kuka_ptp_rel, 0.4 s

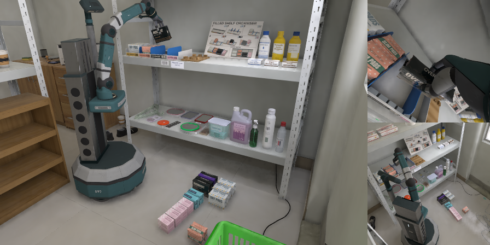R joints -47 6 62 68 -19, 417 381 1133, 24 -4 -97, 47 88 8, 17, tips 15 32 123, 21 64 125, 4 64 125. Torso joints 345. Base. Camera 683 -1653 1253, -4 92 -40, 100 4 -1

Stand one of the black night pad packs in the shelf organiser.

PTP_REL {A1 0.29, A2 7.31, A3 -7.78, A4 10.27, A5 3.15}
GRIP(2.5)
